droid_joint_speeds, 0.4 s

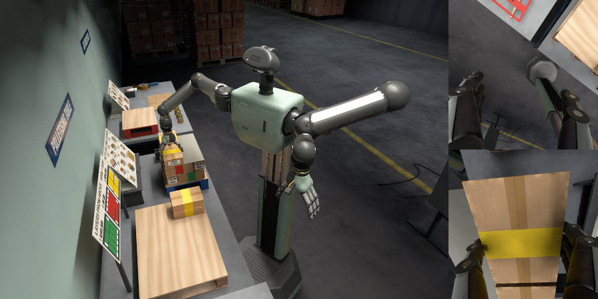R joints 87 113 -119 93 -59 0 99, 163 -674 305, -1 2 -100, 87 -50 -2, 124, tips 0 -75 145, 23 66 147, 0 66 147, -23 66 147. L joints 3 127 9 140 -66 32 -120, 332 353 610, 0 0 -100, 0 -100 0, 126, tips 0 76 145, 23 -74 147, 0 -74 147, -23 -74 147. Torso joints 921. Base. Camera 1063 703 1364, -60 -58 -55, -68 73 -3

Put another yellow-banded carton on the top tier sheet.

[0.00, 0.00, -0.01, 0.00, 0.01, 0.00, 0.00, 0.00, 0.000, -0.038, -0.014, 0.000, 0.029, -0.005, 0.000, 0.033, -0.005, 0.000, 0.029, -0.005, 0.00, 0.00, 0.00, 0.00, 0.00, 0.00, 0.00, 0.00, 0.000, 0.000, 0.000, 0.000, 0.000, 0.000, 0.000, 0.000, 0.000, 0.000, 0.000, 0.000, 0.000, 0.000, 0.000, 0.000]
